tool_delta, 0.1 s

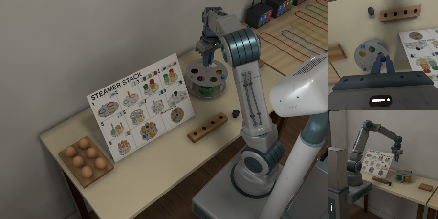R 184 958 1116, 0 100 1, -81 1 -59, 14. Base. Camera 1187, 0 75 66, 100 0 0

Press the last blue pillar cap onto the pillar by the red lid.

R450507518500500500486 B500500500
